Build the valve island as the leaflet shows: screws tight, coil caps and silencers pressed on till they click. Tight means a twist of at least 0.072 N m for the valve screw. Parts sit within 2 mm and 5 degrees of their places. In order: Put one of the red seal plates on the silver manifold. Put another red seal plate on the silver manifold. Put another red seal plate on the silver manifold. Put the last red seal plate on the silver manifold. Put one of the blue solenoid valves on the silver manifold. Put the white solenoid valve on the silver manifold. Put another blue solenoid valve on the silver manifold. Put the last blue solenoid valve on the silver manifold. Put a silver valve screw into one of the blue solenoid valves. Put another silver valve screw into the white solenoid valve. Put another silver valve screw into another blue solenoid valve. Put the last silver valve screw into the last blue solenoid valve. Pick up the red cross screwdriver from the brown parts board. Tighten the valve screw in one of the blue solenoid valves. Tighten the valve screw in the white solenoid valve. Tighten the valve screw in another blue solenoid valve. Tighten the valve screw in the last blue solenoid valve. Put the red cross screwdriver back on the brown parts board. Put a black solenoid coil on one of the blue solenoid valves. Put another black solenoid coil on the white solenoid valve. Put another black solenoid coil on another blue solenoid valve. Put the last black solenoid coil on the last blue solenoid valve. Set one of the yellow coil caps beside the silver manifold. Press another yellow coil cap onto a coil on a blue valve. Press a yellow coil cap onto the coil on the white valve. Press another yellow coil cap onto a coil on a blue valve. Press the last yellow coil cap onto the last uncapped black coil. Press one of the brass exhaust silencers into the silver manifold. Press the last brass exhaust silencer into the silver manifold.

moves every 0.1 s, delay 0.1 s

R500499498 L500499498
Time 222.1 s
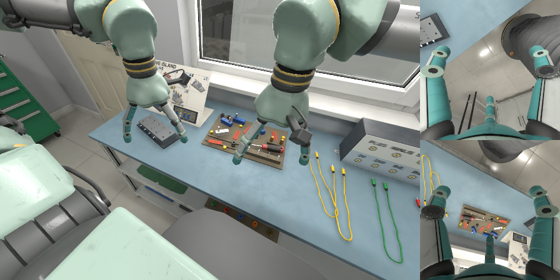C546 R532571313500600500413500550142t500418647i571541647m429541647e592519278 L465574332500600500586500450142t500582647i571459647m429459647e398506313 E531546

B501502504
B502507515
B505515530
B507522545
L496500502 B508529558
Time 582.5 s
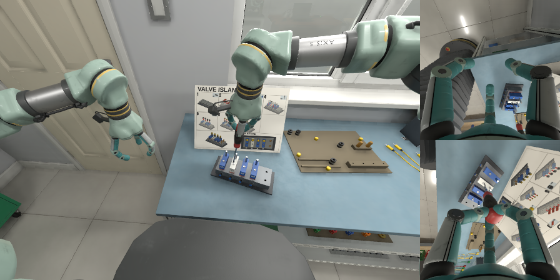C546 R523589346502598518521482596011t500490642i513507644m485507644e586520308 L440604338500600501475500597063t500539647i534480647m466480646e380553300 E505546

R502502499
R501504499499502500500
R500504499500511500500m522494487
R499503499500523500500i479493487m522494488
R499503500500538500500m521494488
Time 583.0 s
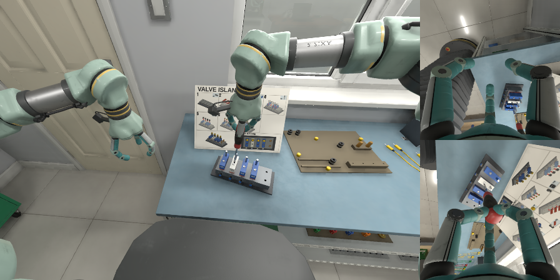C546 R523590347504599517524483596011t500490642i513507644m485507644e585521309 L440604338500600501475499597063t500539647i534480647m466480646e380553300 E505546

R498503501500550500500
R498503502499557500500i479494487
R498503503499559500500
R500503503500559500500i478494487
R501503503500559500500m522494488
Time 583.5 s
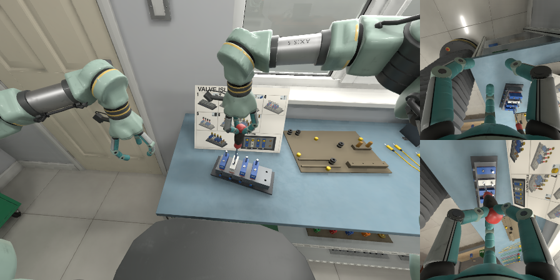C546 R522590348514599510582483554011t500490642i514507644m485508644e577521312 L440604338500600501475500597063t500539647i534480647m466480646e381553301 E505546

R502503503500559500500
R502503503500560501500
R503503503500560500500e495518507
R503503502500559500500
R504503502500555500500t500505497
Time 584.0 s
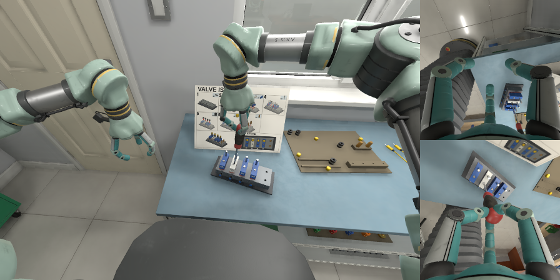C546 R522590349516599495593483467011t500491642i514507644m485508644e572525314 L440604338500600501475499597063t500539647i534480647m466480646e381553301 E505546

R504503501500548500500
R504503500500531500500
R503503499500515500500i477494486m522493487
Rt500506497i476493486m523492487
Ri476493485m523492486
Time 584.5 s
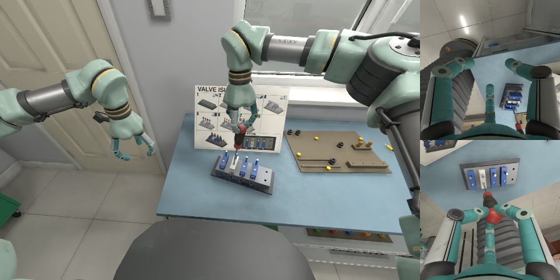C546 R523590350510598486556482419011t500491642i514507644m485508644e573529315 L440604338500600501475499597063t500539647i534480647m466480646e380553301 E505546

hold
R501502499
R501500499
R501497498501498500500
R500497498501489500500
R499497497501477500500i476494485
R498497496500462500500
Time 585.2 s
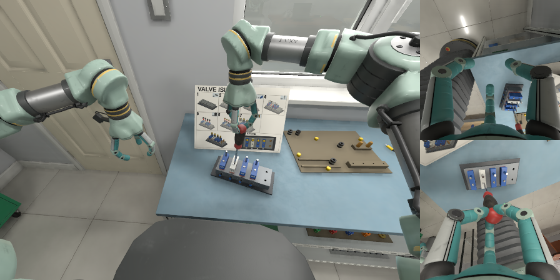C546 R523590349511598486558483421011t500490642i513507644m485507644e574529315 L440604338500600500475500597063t500539647i534480647m466480646e380553300 E505546

R497497495500450500500t500505497
R498498494500444500500
R499499494500442500500i476494486m523493487
R500499493500442500500i476494485m524493486
R501498493500442500500m524493485
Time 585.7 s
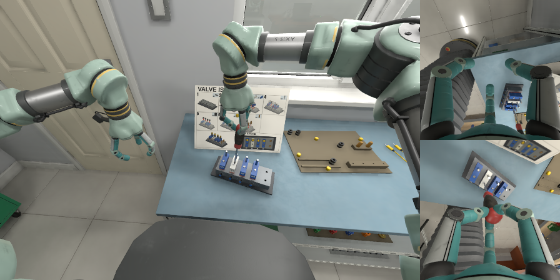C546 R522589349517598496595483473011t500490642i513507644m485507644e573524313 L440604337500600501475500597063t500539647i534480647m466480646e380553300 E505546

R502498493500442500500i476493485e513496495
R502498493500442500500
R503499494500442500500
R504498495500442500500
R505499495500446500500
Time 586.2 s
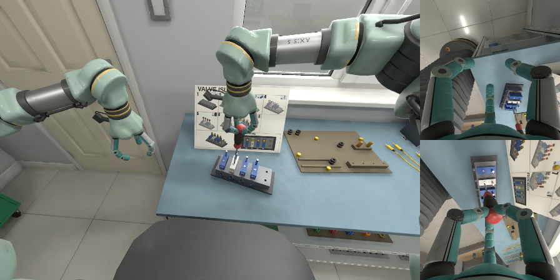C546 R522589346513598512573483566011t500490642i513507644m485507644e579520311 L440604338500600501475500597063t500539647i534480647m466480646e380553300 E505546

R505498496500453500500
R503499497500469500500
hold
hold
hold
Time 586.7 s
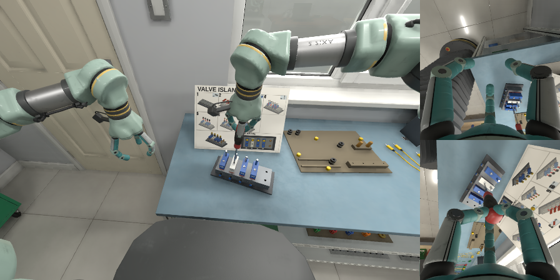C546 R523589346503598517520482596011t500490642i513507644m485507644e585520308 L440604338500600501475500597063t500539647i534480647m466480646e380553300 E505546

R502498504497500501500
R504499508495500502500t500505498
R504502508495500502500
R503505503497502501500
R501503500500511500500i476494485m524494486
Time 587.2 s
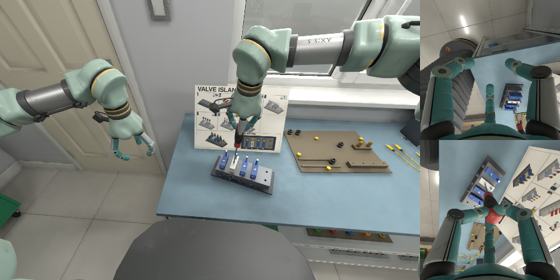C546 R524589348502599513520487597011t500490642i513507644m485507644e586521309 L440604338500600501475500597063t500539647i534480647m466480646e380553300 E505546

R500501498500524500500t500504498m523494487
R500501498500541500500i477494486
R500501499500554500500
R500501500500562500500m522494487
R500501500500565500500t500503498
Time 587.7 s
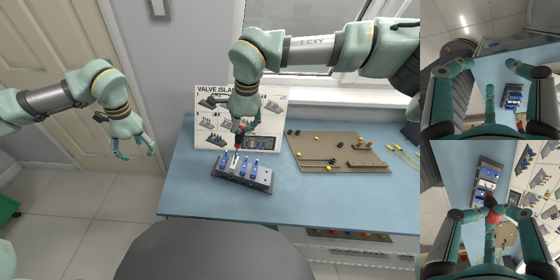C546 R524590348506599510560488579011t500490642i513507644m485507644e582522310 L440604338500600501475499597063t500539647i534480647m466480646e380553301 E505546

R501501499500565500500i477495487m522495488e488511508
R501501499500565500500
R501500499500565500500t500504498i476494486m524494486
R501500499500565500500t500505498i476494485m525493485
R502500499500559500500i475494485m524493486
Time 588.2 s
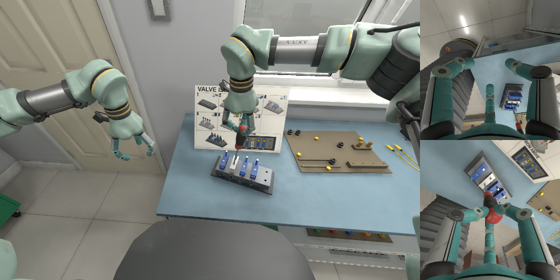C546 R524590348512599500599488492012t500490642i513507644m485507644e578525313 L440604338500600501475500597063t500539647i534480647m466480646e380553300 E505546

R502500499500550500500
R501500499500532500500
Rt500504498i476495485m523494486
Rt500503498i476495486m522494487
hold
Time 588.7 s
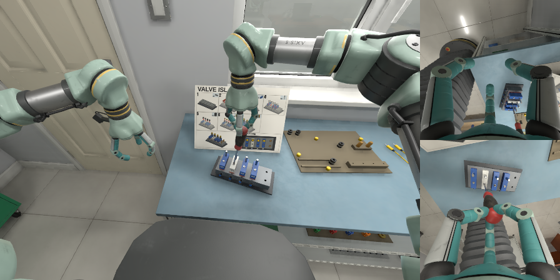C546 R524590348510599492573488433011t500490642i514507644m486508644e577528314 L440604338500600501475500597063t500539647i534480647m466480646e380553300 E505546

hold
R502500498500512500500m523493487
R502500498500524500500t501504498i475495485m524492485
R502500499500537500500
R502500499501544500500
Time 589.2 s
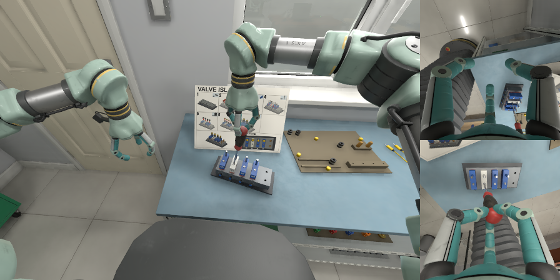C546 R524590348508599491559487420011t500490642i514506644m486508644e578529314 L440604338500600501475500597063t500539647i534480647m466480646e380553300 E505546

R502500499501548500500e508517502
R502501498500549501500
R501501498500550501500t501504498i474496484
R502501498500550501500t501504498m523489484
R501501498500550500500t501504498i473498484
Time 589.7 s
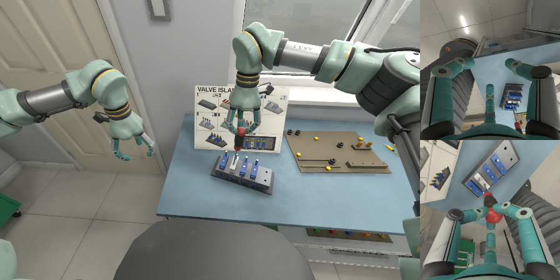C546 R524591348500599488490488401012t500490642i515505644m487510644e581535314 L440604338500600501475499597063t500539647i534480647m466480646e380553300 E505546

R501501498500550501500t501505498m522487484
R501501498500550501500t501505498i471500484m521485484
R501501498501550501500t501505498i470502484
R501501499501550501500t501504498i469503484m520483484
R501501498501551501500t501504498i468505484m519481484
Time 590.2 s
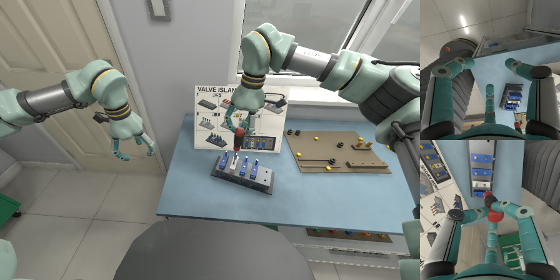C546 R524591348492599491424488436013t500491642i517501643m490514644e586541314 L440604338500600501475500597063t500539647i534480647m466480646e380553300 E505546

R501500498500551501500t501503498i468507485m517479484
R500500498500551501500t501503499i470509487m514477486
R500500499501550501500t502503498i471511488m511476487
R500500499501550500500t502503498i472512489m508476488
R501500499501545500500t502503499i474512491m507475489e500516501
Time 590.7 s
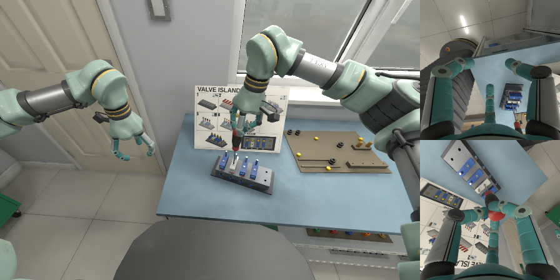C546 R524591348488599499401488507012t500491642i516496642m493515643e590547313 L440604338500600501475500597063t500539647i534480647m466480646e380553300 E505546

R501500499501537501500t502503499m506474489
R501500499501524501500t502503499i478516494m505473489
Rt500507497i492493496m510498497
Rt500508497i503489501m509503499
R501499498500499500500t500495503i516497509m495510507
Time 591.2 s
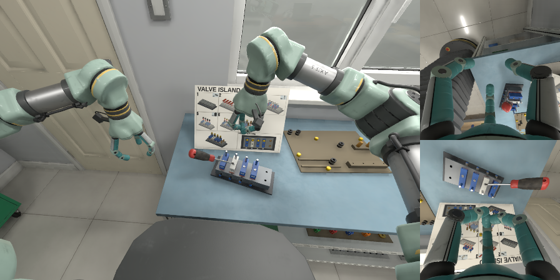C546 R524591348489599505413488547001t500490643i497508638m492498640e590551313 L440604338500600500475500597063t500539647i534480647m466480646e380553300 E505546

Rt500500501i507496503m502505502
R501499499t500506497i496493497m509500497
Rt500509495i491493493m512495493
Rm509495494
Rt500491503i509505504m491506504
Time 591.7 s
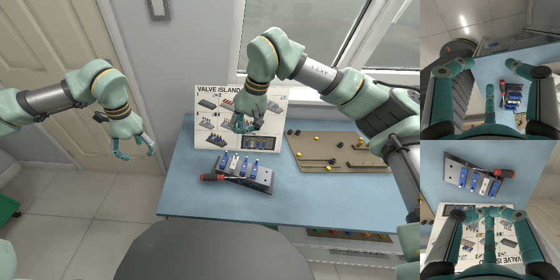C546 R524591348489599505412488546000t500492643i506503642m494503642e590551313 L440604338500600501475500597063t500539647i534480647m466480646e380553300 E505546

Rt500491504
Ri508505504
hold
hold
R508502496501493499500t500498500i503502500m498501500 L506501499501509500500t500497500i497502500m502501501
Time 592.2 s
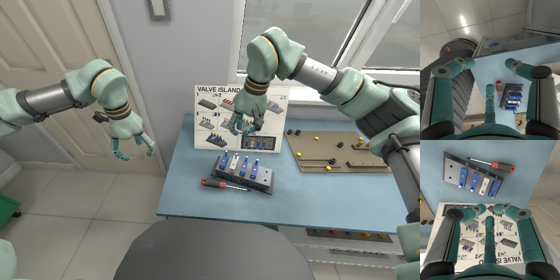C546 R524591348489599505412488546017t500483647i514508646m485508646e590551313 L440604338500600501475500597063t500539647i534480647m466480646e380553300 E505546

R517505494501485498500t500489500i510506500m491505500 L511505498501518500500t500495500i495503500m504502501
R528510491502476497500t500483500i515509500m486508500 L518509498502530500500m504502500
R536513489502469497500 L523511497502536501500i496502499m504502499
R540515488502465496500 L526512497502541501500t500494499i492505498m508505498
R541515487501464496500 L526513497502542501500t500499500i501500500m501501500
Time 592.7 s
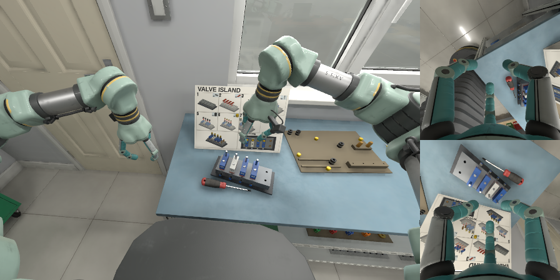C546 R534595345491600504402491516049t500467647i528516646m473516646e598551310 L446608337500600503512497599052t500534647i529483646m470483646e383553303 E505546

R540515487501464496500 L525513498503542501500t500501500i502499500
R539515487501464496500 L524513498503542501500i504498501m497498501
R539515488501464496500 L524513498503542501500
R539515488500464496500 L525513497503542502500
R539515487500463496500 L525513497503542502500
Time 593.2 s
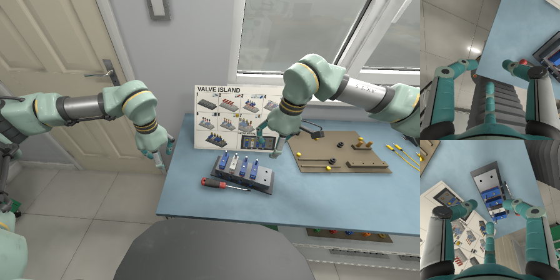C546 R552603340496600502408497460052t500466647i530517646m471517647e611550300 L457614337501600506572495570052t500534646i530483647m471483647e390554309 E505546

R540516487499464497500 L525513498503542503500
R541516487500468497500 L524513498503542503500
R541516487499475498500 L524513498503542503500
R535513489500485498500 L524513498503542503500
R527510491 L524513498503542503500
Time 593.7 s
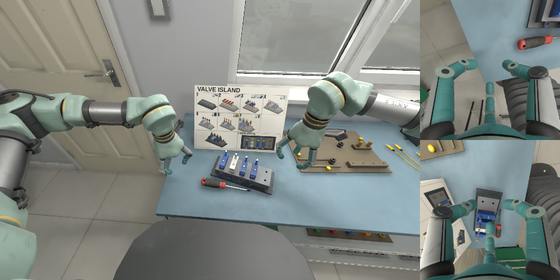C546 R570610335499600500438499421052t500466647i530517646m471517647e623550289 L468621337502600510599498510052t500534646i530483647m471483647e398554315 E505546

R516505494 L524513498503542504500
R507502497500500500500 L523513498503542504500
L523513498503542505500
L523513497504542505500
L524513497504542505500
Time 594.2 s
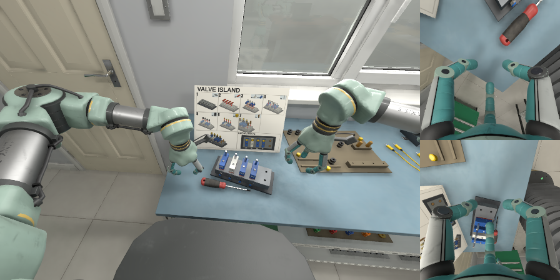C546 R576613333500600500441500419052t500466647i530517646m471517647e627551284 L479627336502599513584505446052t500534646i530483647m471483647e409553321 E505546

L524514497504542505500
L524514498503541506500
L523513498503541506500
L523512498503541506500
L524513498504541506500
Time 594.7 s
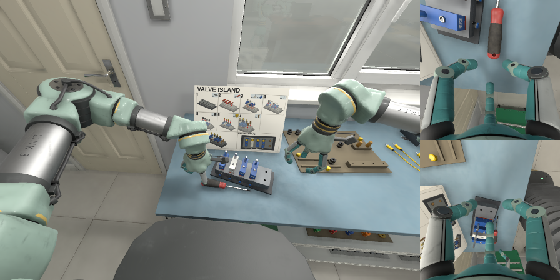C546 R576613333500600500441500420052t500466647i530517646m471517647e627551284 L490634336503599516538514409052t500534646i530483647m471483647e422551325 E505546

L526515497504538506500
L528517498503532506500
L529516497502520504500
L526514498
L517509498500502500500
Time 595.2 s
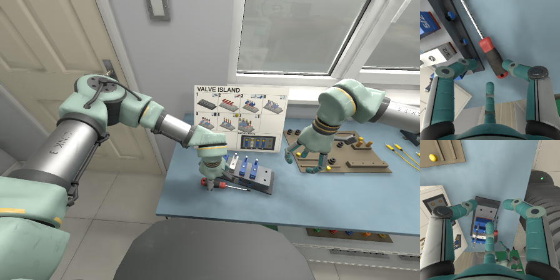C546 R576613333500600500441500420052t500466647i530517646m471517647e627551284 L503642335503598519483520403052t500534646i530483647m471483647e437552328 E505546

hold
hold
hold
hold
hold
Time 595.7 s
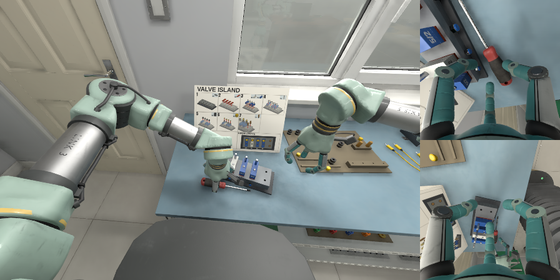C546 R576613333500600500441500420052t500466647i530517646m471517647e627551284 L507644335503598519482519403052t500534646i530483647m471483647e442554329 E505546

hold
hold
R498498499 L498499499
R497498499
hold
L498499499
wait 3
L499507499
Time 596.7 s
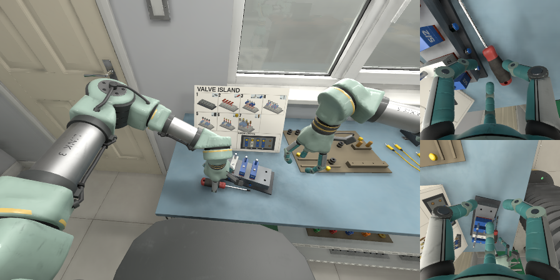C546 R575613333500600500441500420052t500466647i530517646m471517647e626551284 L506644335503598519482519403052t500534646i530483647m471483647e442554329 E505546

L498515498501500499500
L498519498
L499515500
L499508500
hold
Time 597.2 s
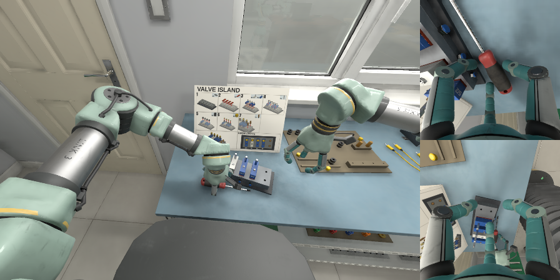C546 R575613333500600500441500420052t500466647i530517646m471517647e627551284 L506650335504598520483520404052t500534646i530483647m471483647e442558328 E505546

hold
L499499499
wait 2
Lt500495500i495502500m504503500
hold
Lt500495500i495502500m505503500
Lt500501500i496503500m505502500
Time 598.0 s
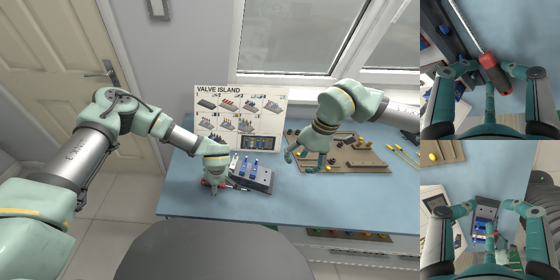C546 R575613333500600500441500420052t500466647i530517646m471517647e626551284 L506651335504598520483520404046t500530646i526484647m473485647e442559328 E505546

Lt500501500i496503500m505503500
Li496503500m505503500
Li495503500m501501500
Li495503500
Li495503500
